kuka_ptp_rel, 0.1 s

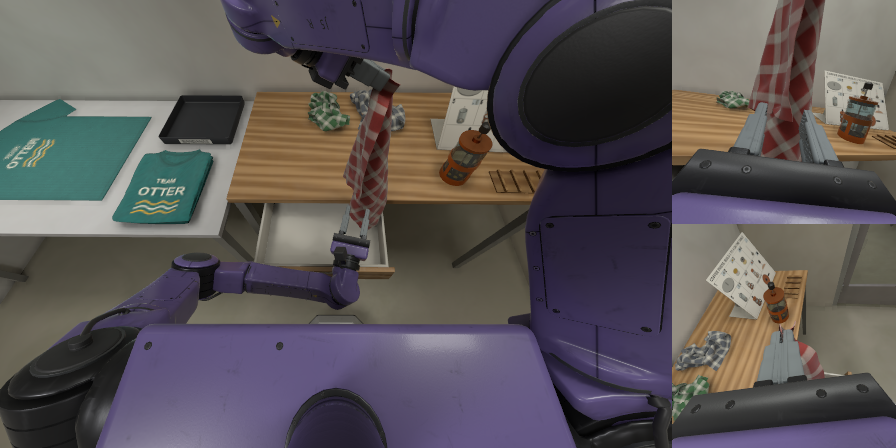R joints 143 -15 47 66 57 143 63, 524 -74 1295, 23 -81 -53, -96 -27 0, 2. L joints 40 20 80 107 145 -103 -49, 428 -58 996, 95 -22 21, -23 -97 0, 41. Torso joints 825. Base. Head 0 62. Camera 115 0 1522, 47 0 -88, 0 -100 0

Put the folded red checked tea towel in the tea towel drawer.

R: PTP_REL {A1 -0.01, A2 -0.03, A3 -0.04, A4 -0.10, A5 0.01, A6 0.00, A7 -0.09}
R: GRIP(0.0)
L: PTP_REL {A1 0.14, A2 -0.51, A3 0.96, A4 -0.76, A5 0.35, A6 0.49, A7 -0.40}
